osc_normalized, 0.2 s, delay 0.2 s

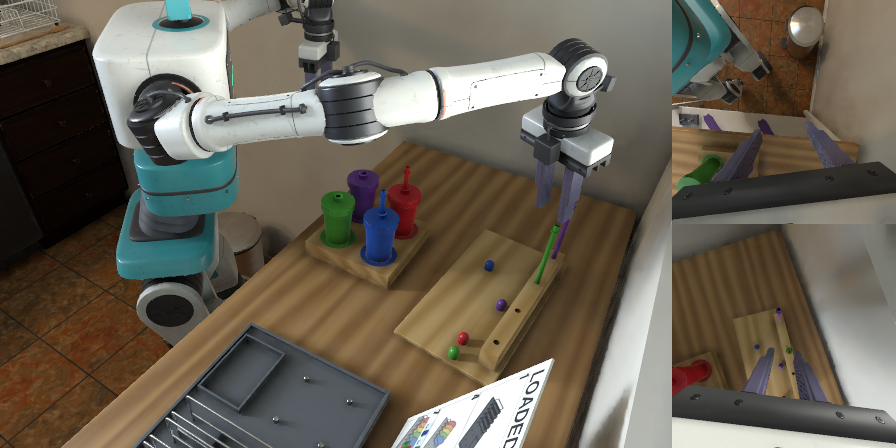R 669 -360 1075, 22 9 -97, 33 -94 -1, 36. L 340 145 1043, 0 0 -100, 48 88 0, 82. Base. Camera 190 -978 1578, 13 77 -62, 99 -16 1

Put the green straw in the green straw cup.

[0.010, -0.011, -0.003, 0.000, 0.000, 0.000, 0.44, 0.000, 0.000, 0.000, 0.000, 0.000, 0.000, -0.27, 0.000, 0.000, 0.000]
